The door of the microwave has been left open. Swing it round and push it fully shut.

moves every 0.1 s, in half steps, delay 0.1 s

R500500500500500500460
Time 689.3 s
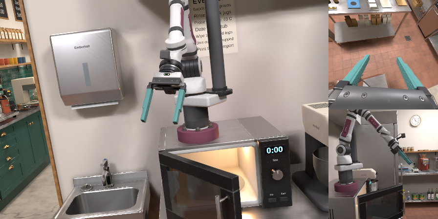C511 R492550465470575441407491535080

R504506501502494500460
R508514502504484499460
R514524503507470498460
R521538507509458496460
R528550513508450494466
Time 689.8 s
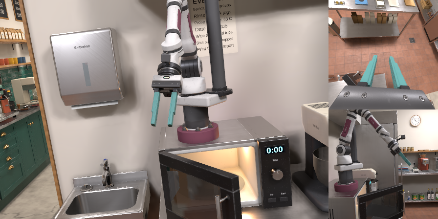C511 R495555466483578440402491516020

R532556514506444491500
R532564512503444488500
R535570515501444486500
R539574518498444483500
R540580520495446480500
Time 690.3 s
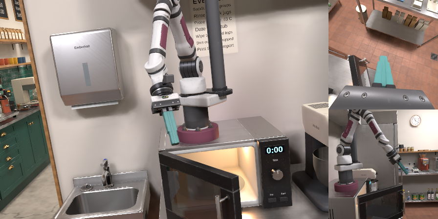C511 R504571470520579443406501467000

R542586521489448477500
R546588522486450474500
R550590525484454473500
R552592530482460473500
R550578529483468477500
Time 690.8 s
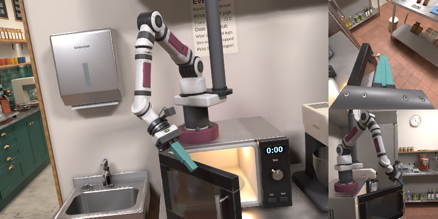C511 R516595476560563451429512430000

R543556527490480483500
R528532519496490491500
R512514509
hold
hold
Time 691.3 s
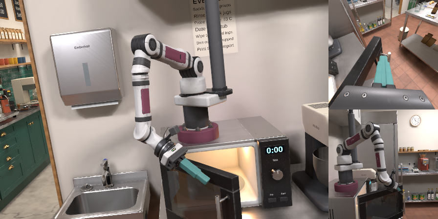C511 R522603480569556454438514423000

R502500500
R511500507
R523500516500498500500
R533500523500490500500
R542498529502484500500
R549498537502474500500
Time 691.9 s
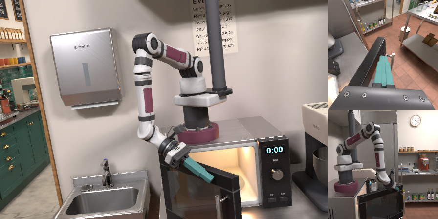C511 R527603483571556457441514421000

R555500543502468499500
R554500547502464499500
R555500553504462501500
R552500556504462501500
R548500557502464500500
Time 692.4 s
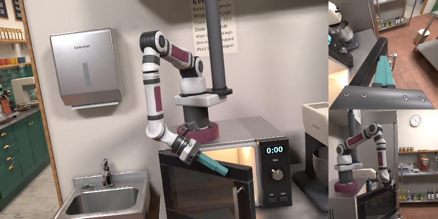C511 R541603495580557481466516407000

R545500561502464499500
R542500562502462500500
R539500565504462501500
R535500566504464501500
R533500568502464500500
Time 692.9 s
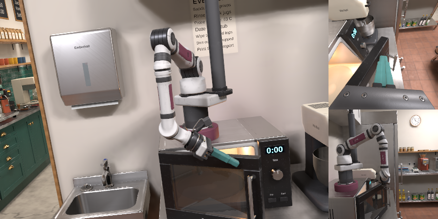C511 R553603511581558509497518402000

R528498569502464500500
R524498568502464500500
R519500564502466500500
R514500559502470500500
R511500554501472502500
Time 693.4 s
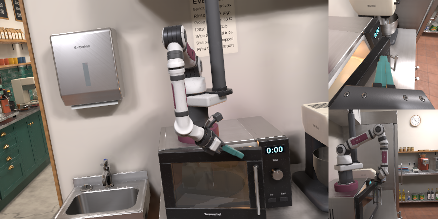C511 R559603528574558533527519406000

R510500550501474502500
R507500545502478500500
R504500542502480500500
R503500536502484500500
R502500532502490500500
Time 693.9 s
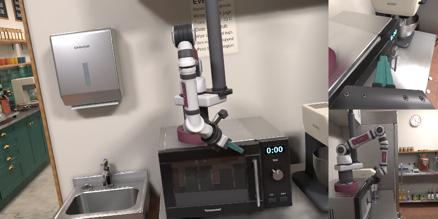C511 R561603539565559548545520413000

R501500531
R501500523
R500500516502496500500
hold
hold
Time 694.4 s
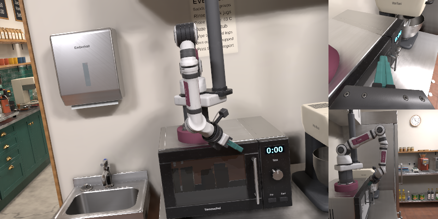C511 R561603542564560548547520414000

R501496502504502499500
R500492484504510499540
R498480456506520501540
R495470431504528501540
R491456419502532499540
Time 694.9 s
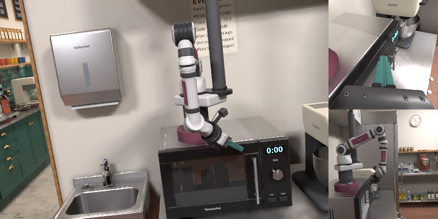C511 R561599534570559542535523409020

R485446418502534499540
R482438421500532498540
R481436429499528498531
R483444444497522497500
R487458462497516497500
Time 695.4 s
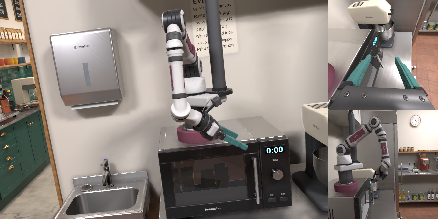C511 R557585517578558524513522403080

R493478480
R498492493
hold
hold
hold
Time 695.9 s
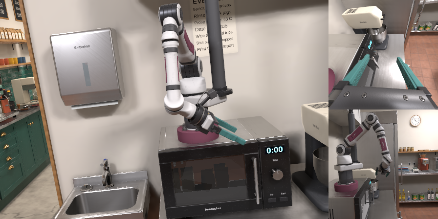C511 R555581513580557519508521403080

hold
hold
hold
hold
hold
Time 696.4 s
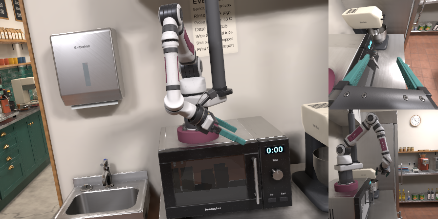C511 R555581513580557519508521403080

done
